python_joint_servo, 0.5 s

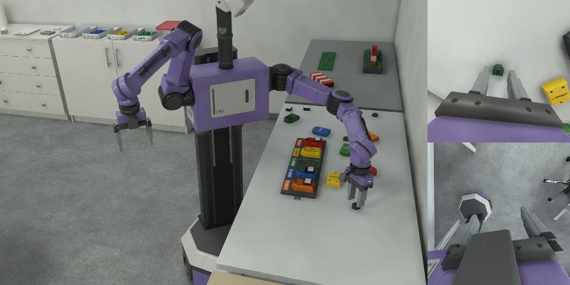R joints 162 -17 -49 111 50 -84 -31, 372 -445 1069, 0 0 -100, 0 -100 0, 94. L joints 78 36 99 60 47 105 -93, 635 284 817, 0 0 -100, -99 -12 0, 40. Torso joints 684. Base. Camera 1707 -543 1778, -84 24 -48, 30 95 -5
right.servo_j([2.822, -0.291, -0.855, 1.944, 0.878, -1.461, -0.550])
right.gripper.move(0.094)
left.servo_j([1.353, 0.620, 1.733, 1.040, 0.824, 1.827, -1.615])
left.gripper.move(0.040)
torso.move(0.684)
base.move(0.000, 0.000, 0.000)

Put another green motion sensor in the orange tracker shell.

right.servo_j([2.824, -0.291, -0.856, 1.939, 0.878, -1.468, -0.544])
left.servo_j([1.317, 0.604, 1.758, 1.014, 0.805, 1.806, -1.619])
left.gripper.move(0.000)
torso.move(0.682)
